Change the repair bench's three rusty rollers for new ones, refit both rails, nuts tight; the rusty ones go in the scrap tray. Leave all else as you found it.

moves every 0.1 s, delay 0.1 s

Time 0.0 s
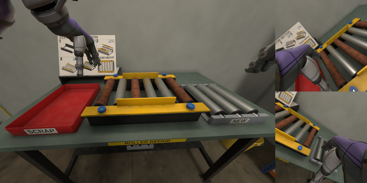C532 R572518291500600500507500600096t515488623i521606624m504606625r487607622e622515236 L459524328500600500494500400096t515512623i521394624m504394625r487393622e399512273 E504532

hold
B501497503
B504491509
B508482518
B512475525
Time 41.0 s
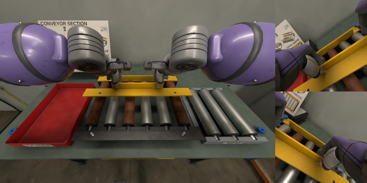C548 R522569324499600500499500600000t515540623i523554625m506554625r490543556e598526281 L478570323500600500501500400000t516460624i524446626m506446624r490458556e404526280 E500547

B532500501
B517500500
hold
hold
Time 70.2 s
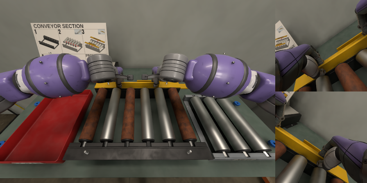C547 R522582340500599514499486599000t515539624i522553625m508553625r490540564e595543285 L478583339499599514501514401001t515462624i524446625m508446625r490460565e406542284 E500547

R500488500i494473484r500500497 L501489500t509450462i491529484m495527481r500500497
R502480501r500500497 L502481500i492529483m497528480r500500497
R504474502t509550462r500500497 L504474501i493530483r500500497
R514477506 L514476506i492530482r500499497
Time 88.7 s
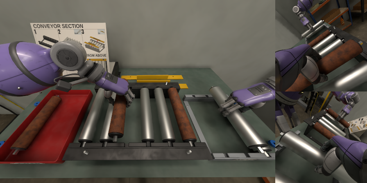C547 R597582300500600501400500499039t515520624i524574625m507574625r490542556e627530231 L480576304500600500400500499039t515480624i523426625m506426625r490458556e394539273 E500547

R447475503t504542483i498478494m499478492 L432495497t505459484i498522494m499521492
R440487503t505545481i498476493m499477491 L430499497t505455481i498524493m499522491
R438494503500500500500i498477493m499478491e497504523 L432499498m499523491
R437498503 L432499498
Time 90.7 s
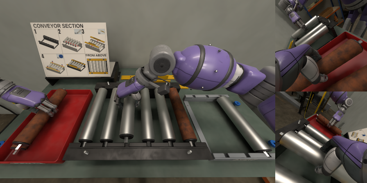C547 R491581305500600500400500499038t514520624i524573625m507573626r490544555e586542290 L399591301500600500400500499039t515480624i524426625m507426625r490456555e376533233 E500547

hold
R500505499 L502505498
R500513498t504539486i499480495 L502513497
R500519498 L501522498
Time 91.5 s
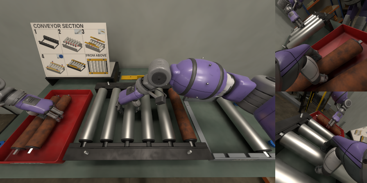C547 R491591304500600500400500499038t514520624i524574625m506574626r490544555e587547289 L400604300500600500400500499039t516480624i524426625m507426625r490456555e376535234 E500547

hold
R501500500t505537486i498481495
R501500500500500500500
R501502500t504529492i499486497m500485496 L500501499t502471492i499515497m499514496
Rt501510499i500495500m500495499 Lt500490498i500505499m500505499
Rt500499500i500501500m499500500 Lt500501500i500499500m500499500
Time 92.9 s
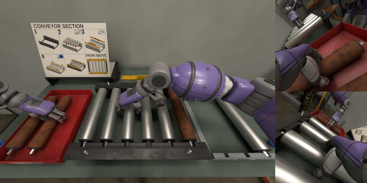C547 R491593304500600500400500499055t515512624i524583626m506580625r490542560e587549289 L399606300500600500400500499057t515490625i524418626m507418626r490459560e376536235 E500547

R499492500t500501500i500499500r500499504e501492502 L500491501t500498500
R500483500m501504500r500499503 L500482500r500500502
R504471499 L502467499r500500501
R511465499m500499500 L507454500
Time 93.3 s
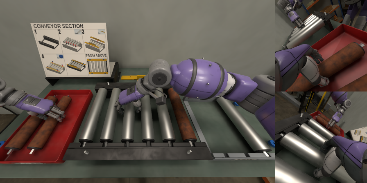C547 R491590304500600500400500499055t515512624i524581625m507582625r490541565e587546289 L399602301500600500400500499055t515489625i524418626m507419626r490460565e376535234 E500547

R527472499 L519450501
R542487499 L533456501
R556497498 L548468501
R563501497e545495459 L559482501
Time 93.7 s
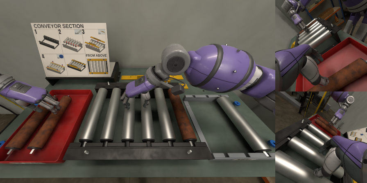C547 R502579304500600501400500499054t515512624i524581626m507582625r490541566e596541285 L407583301500600500400500499055t515488625i524418626m507419626r490460566e375531232 E500547

R565502497e543493454 L566493502e503504521
R564502498e537492453 L567498502e505504526
R564503498 L566499502
R564502498499500500500 L566501501
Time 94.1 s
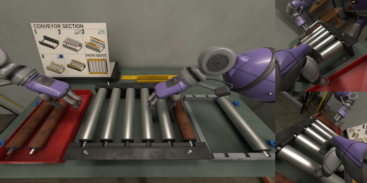C547 R529579303500600501400500499054t515512624i524581626m507582625r490541566e614539266 L434578302499600500400499499055t515488625i524418626m507419626r490460566e377533240 E500547

R563502497 L566500502
R564502497 L567500502
R566503498 L569500502e526508548
R564503498 L568500502
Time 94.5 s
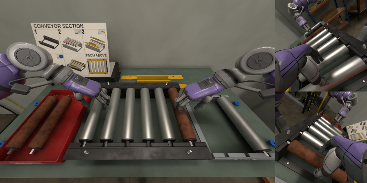C547 R556580302499600501400499499054t515512624i524581626m507582625r490541566e624535246 L462578303499600500400499499055t515488625i524418626m507419626r490460566e384538258 E500547

R565502498 L568500502
R565502497 L567500502
R564503497 L567500502e549502544
R563503498 L566501502e552500539
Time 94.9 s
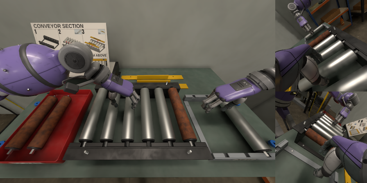C547 R584581301499600500400499499054t515512624i524581626m507582625r490541566e627531234 L491578303500600499400500499055t515488625i524418626m507419626r490460566e400541278 E500547

R562504498 L566501502e557499535
R560508498 L568500502
R548520498 L567500503
R534531499 L566501503
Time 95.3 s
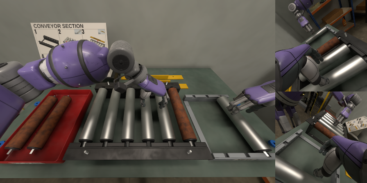C547 R607582300499600501400499499054t515512624i524581626m507582625r490541566e627530232 L516578304499600499400499500055t515488625i524418626m507419626r490460566e423540294 E500547

R519538500499499499500 L560505503
R507537501 L548510502e546500506
R501532500 L531522502
R500522500 L514532502
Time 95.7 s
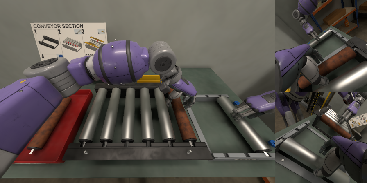C547 R620595300499600500400499499054t515512624i524581626m507582625r490541566e626534236 L542579305500600499400500500055t515488625i524418626m507419626r490460566e447540300 E500547

R499511500 L503532501
L500524501
L499513501
R500500500
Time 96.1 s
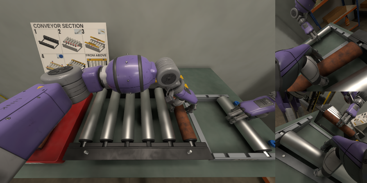C547 R620603300500600500400500498054t515512624i524581626m507582625r490541566e626536237 L548591305500600500400500499055t515488625i524418626m507419626r490460566e451547299 E500547

hold
hold
R500499500t500506500i500494500m500494500 Lt500495500i500506500m500506500
R500498500t500511500i500489500m500489500 Lt500489500i500511500m500512500
Rt500512500i500488500m500488500 Lt500489500i500512500m500512500
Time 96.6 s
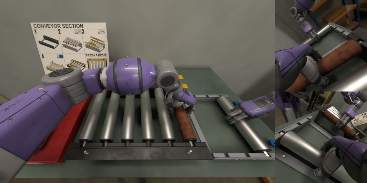C547 R620603300500600500400500499051t515513624i524580626m507580625r490541566e626536237 L548592305500600500400500499052t515487625i524420626m507420626r490460566e450547298 E500547

Rt500504499i500498499m499499499 Lt500498499i499502499m499502499
Rt502526493i498488497m499490496r500500498 Lt501479494i498511497m499511495r500500499
Rt505547480i497477493m499479491r500500497 Lt504457483i497522493m499522490r500500497
Rt507554472i497470490m499473488 Lt507445471i497531490m499530487
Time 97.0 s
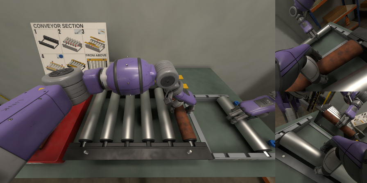C547 R620603300500600500400500499040t515520624i524575625m506575625r490541565e626536237 L548592305500600500400500499041t515481624i524425625m506425626r490460566e450547298 E500547

Rm499473488r500500497 Li497530490r500500497
Rt508554470i497466488m499469487r500500497 Lt507445470i497533489m498531486r500500497
R499497500 L500497500t507446471i496532489
R499490500t506552473i495468489m497471488r500500497 L500490499t505449474i495530490m496529488r500500497
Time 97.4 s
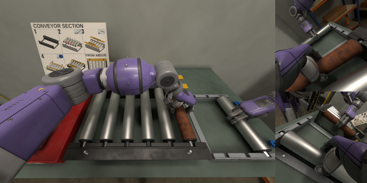C547 R620603300500600500400500499038t516522624i525575625m509575625r490541561e626536237 L548593305500600500400500499038t517479624i526426625m510426625r490460562e450547298 E500547

R500480499t503548477i493473491m493475490 L499480499t502453479i494526492m494526490
R498464499t501542482i494477493m494478492r500501497 L492463499t502460484i497522494m494522492r500499497
R494451500t502535487i497480495m497482494 L483455499t502466489i498519496m496519494e484475503
R483446501t502530490i498483496m499485495 L465459499t503471491i498516496m498517495r500499498e468478500
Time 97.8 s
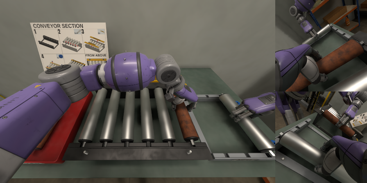C547 R620598300500600500400500499038t516521624i524574625m507574625r490541558e626534235 L548588305500600500400500499038t516479624i524426625m509426625r490460559e449544299 E500547

R471450502t502528492i499484497m499486496r500501499 L448474499t502473492m499516495r500499499e453488495
R457464503t503531490i499482496m499484495 L437489499i498515496r500499499e442498488
R445475504t504539486i498479494m499481493r499501499 L432495499t503466489i499518496m499518494r500499499e439501481
R437487505t504542484i497478494m499480493 L431498498t504459484i498521494m499521492e437501474
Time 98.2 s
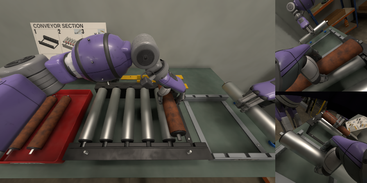C547 R608576301500600500400500499039t515520624i524574626m506574625r490542556e627530233 L528574305500600500400500499039t515481624i523427625m506427626r490458556e431538297 E500547

R436495505t505545481i497476493m499478492 L431499498t504455482i498523494m499523491e440501468
R436498505t505546480i498475492m500477491 L432498498i498523493e443499463
R434499505e496504521 L430498498t504456482e447499458
R435498505m499478491e494504526 L432499498t504457482m499522491e452496455
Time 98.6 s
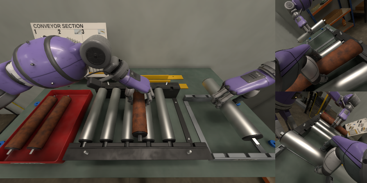C547 R581574303500600500400500498038t515520624i524573625m506573625r489543556e626532237 L498574304501600500400501499039t515480624i524427625m506427626r490457556e405539283 E500547

R435499506t505545481i497477493m498478492 L431499499t504458484i498521494m499521492
R443504505t505543483i496478494m498479493 L430499498t504460485m499520492
R456510503501501500500t505541484m499480493 L431499498t504461486i498520495
R474514501t505540485i497479494m499481493 L432499498t503462487i498519495m499519493
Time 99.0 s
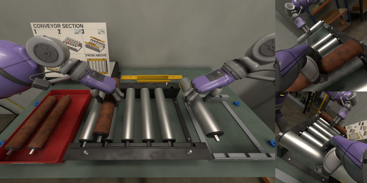C547 R555574305500600499400500498038t514520624i524573625m506574625r489543556e623534250 L470574303501600500400501499039t515480624i524427625m507427626r490457556e387537263 E500547

R489515501t505539486 L432498499t503463487i498518495
R498509501t504539486 L433498499t503464488m499518494
L432500499t503465488
Ri499479494 L436506498i498517496
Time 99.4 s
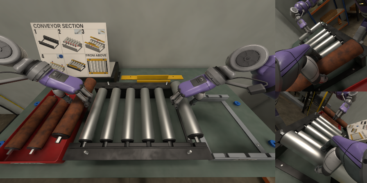C547 R548580305500600500400500499039t515520624i523574625m506573625r489543556e621537254 L441574302501600500400501499039t515481624i524427625m507427626r490457556e378534244 E500547

L441513498
L456525499
L470534500
L486532499
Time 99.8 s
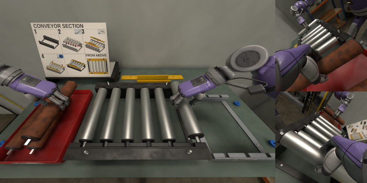C547 R548580305500600500400500499039t515520624i524573625m506573625r489543556e621537254 L417580302501600500400501499039t515480624i524427626m507427626r490457556e376532234 E500547

L494523499
R500498499t503538487i498480495 L499511499
hold
L500498500
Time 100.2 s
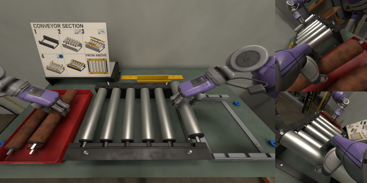C547 R548580305500600500400500499039t515520624i524573625m506573625r489543556e621537254 L413591301500600500400500499039t515480624i524427626m507427626r490457556e376533234 E500547

hold
R500500499m500482494 L500499500
R500506499 L500505499
R500512498 L501513498
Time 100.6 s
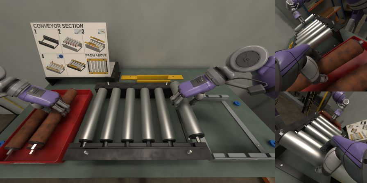C547 R548581305500600500400500499039t514520624i524573625m506573625r489543556e621537254 L413591302500600500400500499039t515480624i524427626m507427626r490457556e376533234 E500547

R500517498 L501521498
R500520498 L500526499
R500518499 L500522500
R500515499 L500517499
